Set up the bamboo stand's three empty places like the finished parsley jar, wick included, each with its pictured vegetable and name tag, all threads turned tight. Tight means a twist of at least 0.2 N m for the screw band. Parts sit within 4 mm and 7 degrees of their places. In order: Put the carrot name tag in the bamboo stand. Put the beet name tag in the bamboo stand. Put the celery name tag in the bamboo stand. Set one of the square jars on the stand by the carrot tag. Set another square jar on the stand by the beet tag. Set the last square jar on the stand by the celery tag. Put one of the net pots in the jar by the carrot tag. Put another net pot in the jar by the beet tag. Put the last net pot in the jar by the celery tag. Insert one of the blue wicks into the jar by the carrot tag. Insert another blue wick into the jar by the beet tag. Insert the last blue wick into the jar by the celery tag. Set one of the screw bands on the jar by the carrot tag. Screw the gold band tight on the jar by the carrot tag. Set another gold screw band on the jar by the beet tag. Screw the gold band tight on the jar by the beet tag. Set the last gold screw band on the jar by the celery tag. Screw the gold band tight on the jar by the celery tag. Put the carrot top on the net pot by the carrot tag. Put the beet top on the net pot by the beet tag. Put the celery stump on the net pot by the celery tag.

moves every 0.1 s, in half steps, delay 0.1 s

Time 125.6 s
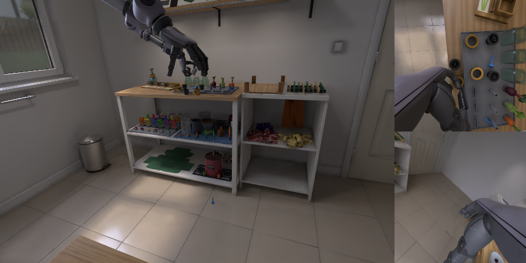C522 R497521430500600500598500479096t515488623i526605624m505606625r484606622l460602603e403432445 L495545663586547522548412502027t515482609i523425610m505455564r488458558l472461552e399459653

B513513538
B517517549
B521520560
B524523569
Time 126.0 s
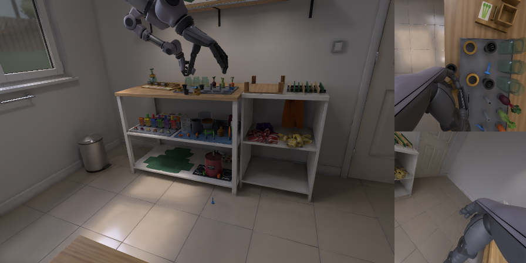C522 R516521440500600500599500489096t515488623i526605624m505606625r484606622l460602603e421433446 L491545672583547530547412506027t515482609i523425610m505455564r488458558l472461552e397459652

B525525573
B526526577
B527527580
L500500500 B527528582
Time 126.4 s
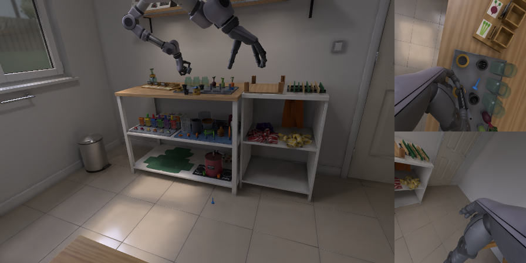C522 R554521468500600500600500509096t515488623i526605624m505606625r484606622l460602603e460433453 L482545689575547546545412516027t515482609i523425610m505455564r488458558l472461552e394459650

B526526577
B524525573
B523523568
B520520558
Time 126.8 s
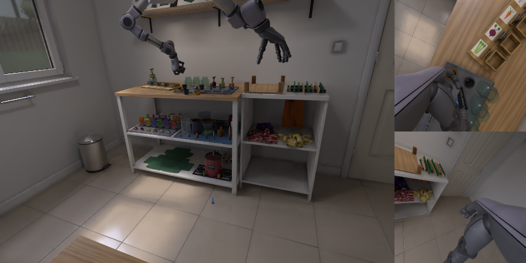C522 R592521510500600500594500534096t515488623i526605624m505606625r484606622l460602603e508432475 L466545706561547564539412527027t515482609i523425610m505455564r488458558l472461552e390459647

B516515547
B512511536
B508507524
B504503510
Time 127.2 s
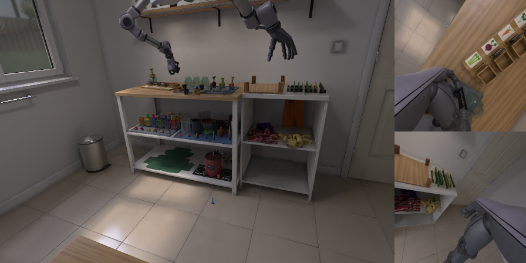C522 R606521536500600500589500546096t515488623i526605624m505606625r484606622l460602603e525432487 L457545714552547571536412532027t515482609i523425610m505455564r488458558l472461552e389459645

hold
hold
hold
hold
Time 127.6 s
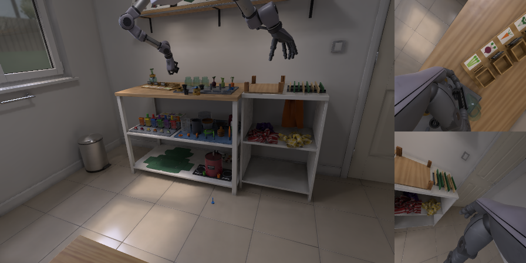C522 R607521537500600500588500547096t515488623i526605624m505606625r484606622l460602603e526432488 L456545714552547572535412532027t515482609i523425610m505455564r488458558l472461552e389459645

L491512509507508510500
L483526520513518521500
L472542532519528533500
L467550541524536544500
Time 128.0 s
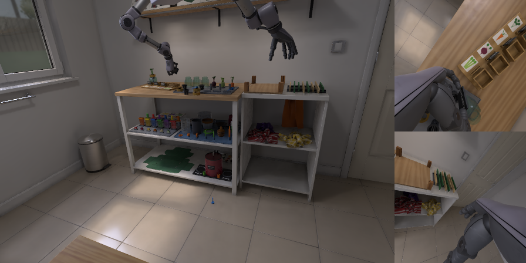C522 R607521537500600500588500547096t515488623i526605624m505606625r484606622l460602603e526433488 L454548716553547571543414526027t515482609i523425610m505455564r488458558l472461552e390460646

L464554543527542549500
L465552542525546550500
L466550540524546551500
L467550537522546552500
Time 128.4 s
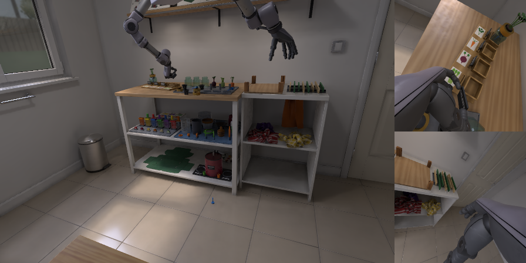C522 R607521537500600500588500547096t515488623i526605624m505606625r484606622l460602603e526432488 L447559724556553564572431494027t515482609i523425610m505455564r488458558l472461552e394466653

L470548533518546554500
L471544531515544551500
L476536523512536541500
L480526514506526530500
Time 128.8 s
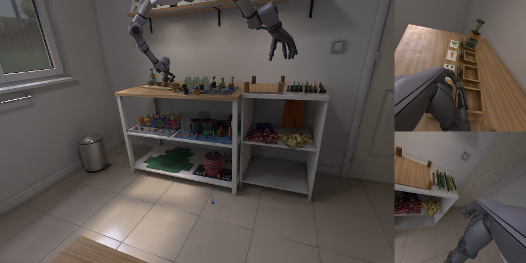C522 R607521537500600500588500547096t515488623i526605624m505606625r484606622l460602603e526433488 L440570732553567552584468457027t515482609i523425610m505455564r488458558l472461552e400472660

L490514507504512516500
L496504502501504506500
hold
hold
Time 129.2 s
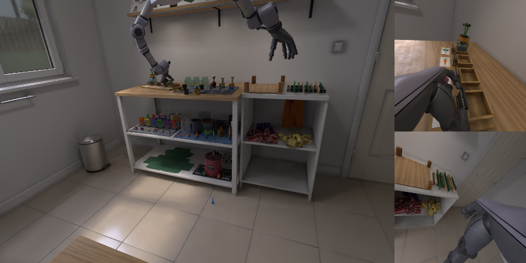C522 R607521537500600500588500547096t515488623i526605624m505606625r484606622l460602603e526433488 L438573733550571549583478449027t515482609i523425610m505455564r488458558l472461552e401472662

hold
hold
L500500500
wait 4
L503500501
hold
hold
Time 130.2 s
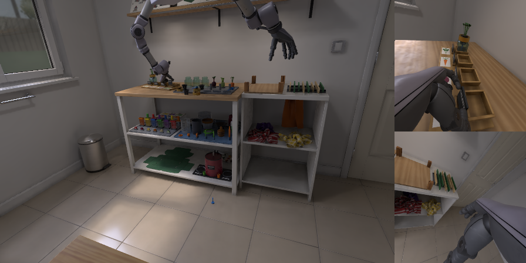C522 R607521537500600500588500547096t515488623i526605624m505606625r484606622l460602603e526432488 L438573733550571549583478449027t515482609i523425610m505455564r488458558l472461552e401472661

hold
L500506500503498496500
L500512500504496496500
L500516500503496496500
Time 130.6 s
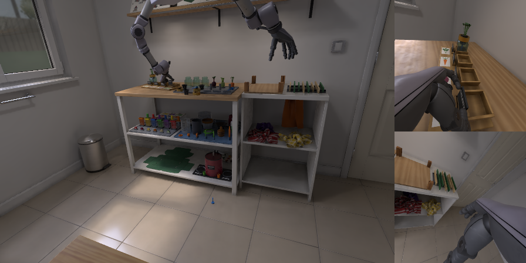C522 R607521537500600500588500547096t515488623i526605624m505606625r484606622l460602603e526432488 L438574733550570551583477450027t515482609i523425610m505455564r488458558l472461552e402473662

L500516500t502495499
L497512504
L498506505
L499502503504500503500
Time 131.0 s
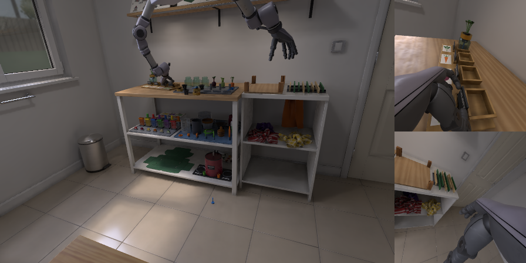C522 R607521537500600500588500547096t515488623i526605624m505606625r484606622l460602603e526433488 L438577733550569552584476450027t516482609i523425610m505455564r488458558l472461552e404475662

L500502500506500504500
L501504497507500505500
L501504497507502505500
L503502496510502506500
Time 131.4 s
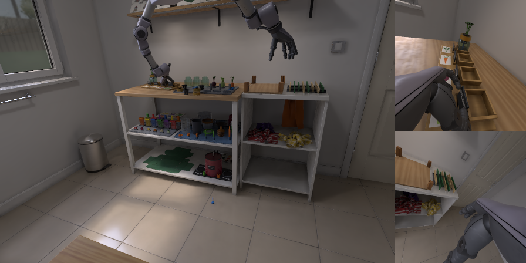C522 R607521537500600500588500547096t515488623i526605624m505606625r484606622l460602603e526433488 L438577734548569555584481449027t516482609i523425610m505455564r488458558l472461552e406476662

L503502496510502506500
L503502496509500504500
L500504496509500504500
L499504498509502500500
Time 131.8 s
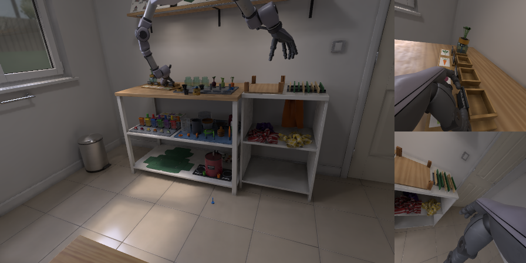C522 R607521537500600500588500547096t515488623i526605624m505606625r484606622l460602603e526433488 L439578733546567558584487448027t516482609i523425610m505455564r488458558l472461552e408477662

L499504498507502496500
L498502496506500495500
L500502496508500494500
L498504496508500494500
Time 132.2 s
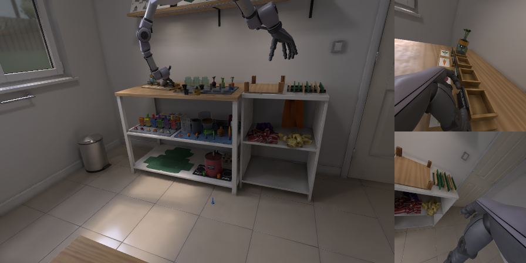C522 R607521537500600500588500547096t515488623i526605624m505606625r484606622l460602603e526433488 L438578733548563561584489446027t516482609i523425610m505455564r488458558l472461552e410478662

L499504498506500495500
L501506497504500496500
L502508499
L502508499500500500500
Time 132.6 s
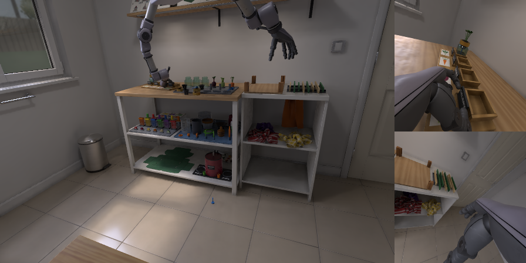C522 R607521537500600500588500547096t515488623i526605624m505606625r484606622l460602603e526433488 L438579732550557565583488446027t516482609i524424610m505455564r488458558l472461552e413480663

hold
hold
hold
Lt500498500i500503499
Lt501500500i500501500
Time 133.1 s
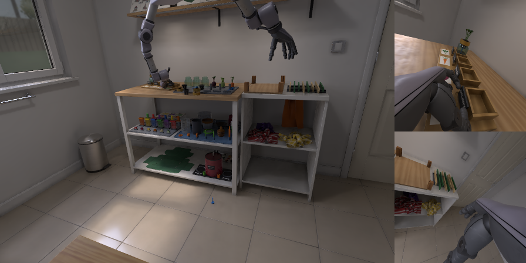C522 R607521537500600500588500547096t515488623i526605624m505606625r484606622l460602603e526433488 L438580732550558565583488446027t516482609i524424610m505455564r488458558l472461552e413480664

L500502500t500501500i500499500
hold
Lt500502500i500498500
L499498498t499505503i500496504m500501504r500501504l500501503
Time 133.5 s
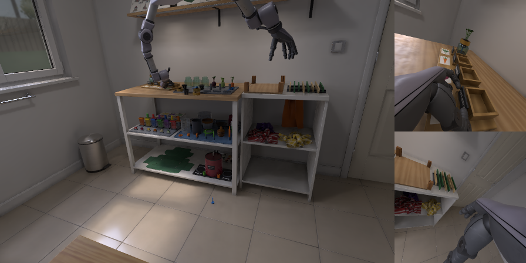C522 R607521537500600500588500547096t515488623i526605624m505606625r484606622l460602603e526432488 L438580732550558564583488446028t516482609i524423610m505455564r488458558l472461552e413480664

L492490488i500497503m500501507r500501505l500501504
L483480480501498497500t500503502m500501507r500501506l500501505
L485472488503486480500m500500505r500501504l500501504
L494466505509472460500m500500503r500501503
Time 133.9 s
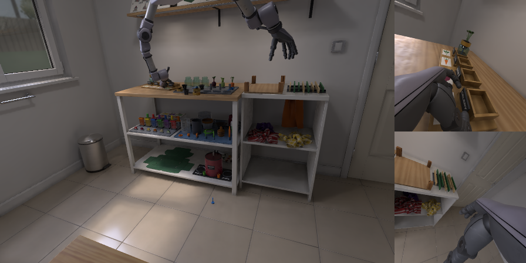C522 R607521537500600500588500547096t515488623i526605624m505606625r484606622l460602603e526432488 L436577730550557565584487447034t515487611i524420613m505457572r489459563l473462557e409478661

L502466517510462445500
L500466518510460441500r500500501l500500501
L497468517510460441500
L496468518512458440500
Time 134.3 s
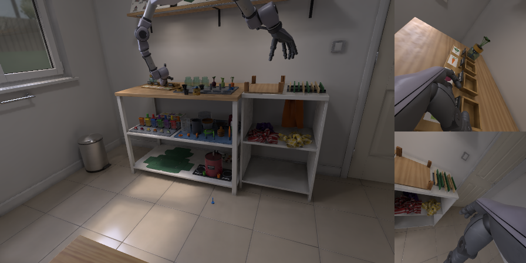C522 R607521537500600500588500547096t515488623i526605624m505606625r484606622l460602603e526432488 L436570733549536580585461465034t516487612i524420613m505457574r489460566l473462559e408477660

L495472516512458440500
L493474513510458441500
L491476509512458440500
L491476509512458440500
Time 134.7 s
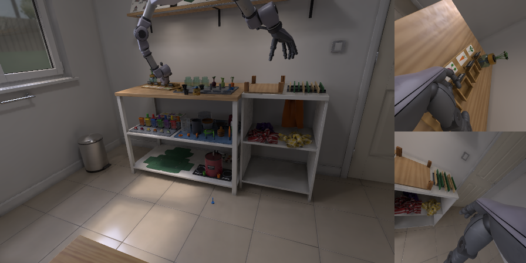C522 R607521537500600500588500547096t515488623i526605624m505606625r484606622l460602603e526432488 L434563737532511594569429485034t516487612i524420613m505457574r489460566l473462560e407476660

L491480505510460441500
L491482505512458440500
L492486502513458442500
L493486499513460442500
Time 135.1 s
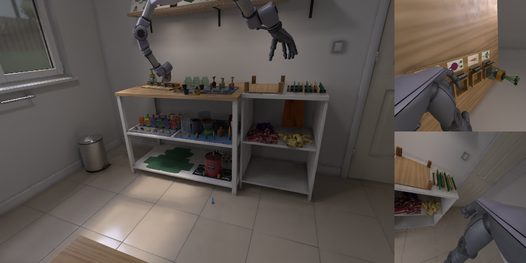C522 R607521537500600500588500547096t515488623i526605624m505606625r484606622l460602603e526432488 L431558738499493600531405494034t516487612i524420613m505457574r489460566l473462560e406475659

L492488497512460440500
L494490496512458440500
L497494495510458441500
L498496492511458443500
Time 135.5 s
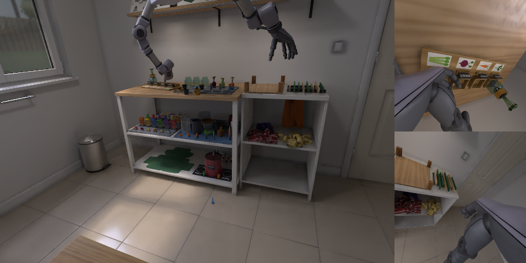C522 R607521537500600500588500547096t515488623i526605624m505606625r484606622l460602603e526432488 L428555738471491595496401490034t516487612i524420613m505457574r489460566l473462560e404475659

L500496491513456442500
L502496490512456440500
L504498489511456443500
L505500488511456443500
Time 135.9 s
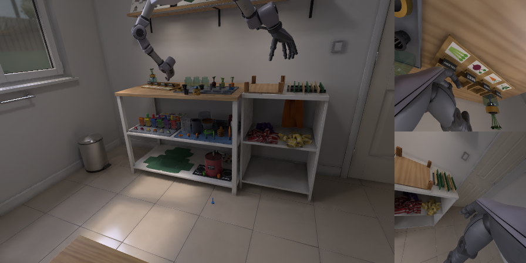C522 R607521537500600500588500547096t515488623i526605624m505606625r484606622l460602603e526432488 L427555735438506579457414472034t516487612i524420613m505457574r489460566l473462560e403474658

L512500489511456443500
L512500489510456445500
L514500488510454445500
L518500486511454443500
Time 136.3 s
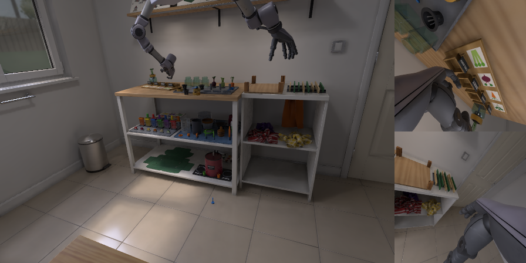C522 R607521537500600500588500547096t515488623i526605624m505606625r484606622l460602603e526432488 L428556732424526560440435452034t516487612i524420613m505457574r489460566l473462560e403473658

L521498487510454445500
L521498487510452445500
L526496489510450444500
L526496489510452445500
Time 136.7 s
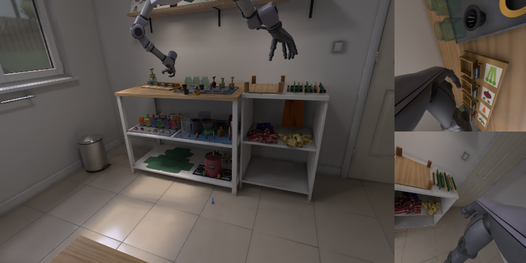C522 R607521537500600500588500547096t515488623i526605624m505606625r484606622l460602603e526432488 L432556729424553537441465428034t516487612i524420613m505457574r489460566l473462560e402473657

L529494490509452446500
L530494489507450447500
L531490491508450449500
L531488491508448449500
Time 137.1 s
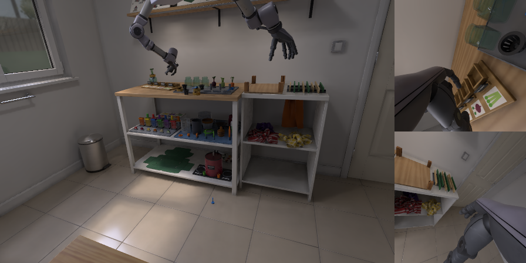C522 R607521537500600500588500547096t515488623i526605624m505606625r484606622l460602603e526432488 L440556725444582514465492407034t516487612i524420613m505457574r489460566l473462560e401472657

L531488491507448447500
L530486494506448450500
L531484495504448451500
L529484496503450453500
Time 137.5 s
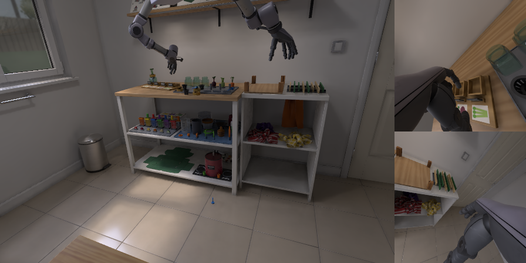C522 R607521537500600500588500547096t515488623i526605624m505606625r484606622l460602603e526432488 L447554723474597503502503400034t516487612i524420613m505457574r489460566l473462560e400471656

L523486497502458463500
L517488498500468473500
L511492499502484486500
hold
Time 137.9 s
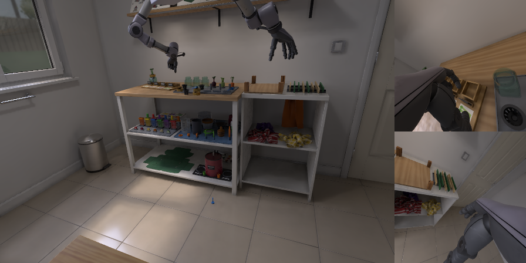C522 R607521537500600500588500547096t515488623i526605624m505606625r484606622l460602603e526432488 L452552723497600500528501404034t516487612i524420613m505457574r489460566l473462560e399470656

L500500500500500500500
L500502500
hold
hold
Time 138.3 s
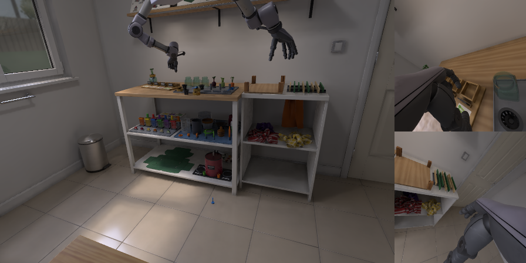C522 R607521537500600500588500547096t515488623i526605624m505606625r484606622l460602603e526432488 L453551723499600500530500405034t516487612i524420613m505457574r489460566l473462560e399470656

Lt500502503i500497504m500500504
Lt499508510i501489511m500498521
Lt499517512i502480511m500478542
Lt500520507i501483506m500445544
